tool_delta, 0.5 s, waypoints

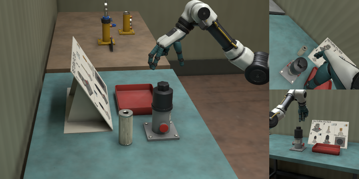R 132 509 1291, -1 100 -1, -95 -1 -31, 96, tips 15 -12 123, 23 106 124, 6 106 125, -10 40 66, -22 39 60. Base. Camera 783, 1 43 90, 100 -2 0

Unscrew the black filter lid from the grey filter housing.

R534530487502500485500t500500500i500500500m500500500r500500500l500501501 B500500500
